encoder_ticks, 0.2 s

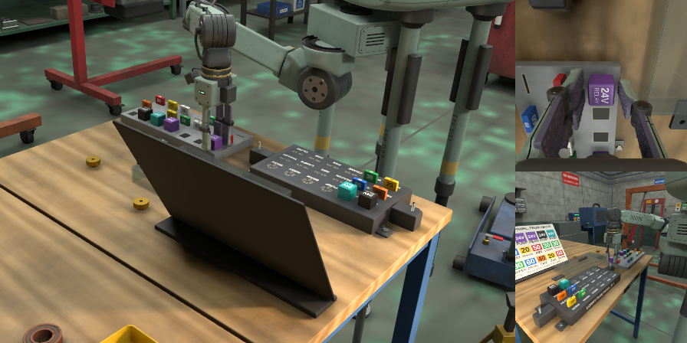R joints 60 105 -66 129 117 -98 -38, 552 49 906, 0 0 -100, 93 37 0, 39. Torso joints 560. Base. Camera 1104 1175 1487, -45 -76 -47, -87 49 5
2733,3239,1298,3520,3374,930,1621,39,560,0,0,2048

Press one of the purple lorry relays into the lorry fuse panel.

2734,3239,1298,3520,3374,930,1621,39,560,0,0,2048
